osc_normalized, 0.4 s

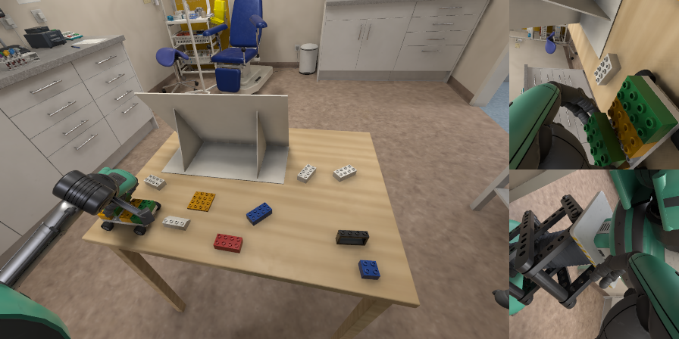R 270 -160 240, 5 47 -88, -99 11 0, 76, tips 15 1 124, 24 92 125, 6 92 125, -10 40 66, -21 39 60. L 382 512 75, -10 60 -80, -99 -17 0, 58, tips 16 -9 124, 24 -82 125, 6 -82 126, -10 -43 56, -22 -42 51. Base. Head 20 32. Camera 174 31 490, 68 29 -68, 34 -94 -7

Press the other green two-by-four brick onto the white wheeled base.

[0.000, 0.000, 0.000, 0.000, 0.000, 0.000, -0.58, 0.000, 0.000, 0.000, 0.000, 0.000, 0.000, 0.000, 0.000, 0.000, 0.000, 0.000, 0.000, 0.000, 0.000, 0.000, -0.004, -0.010, -0.034, -0.017, -0.014, -0.007, 0.11, 0.000, 0.000, 0.000, 0.000, 0.000, 0.000, 0.000, 0.000, 0.000, 0.000, 0.000, 0.000, 0.000, 0.000, 0.000, 0.000, 0.000, 0.000, 0.000, 0.000]
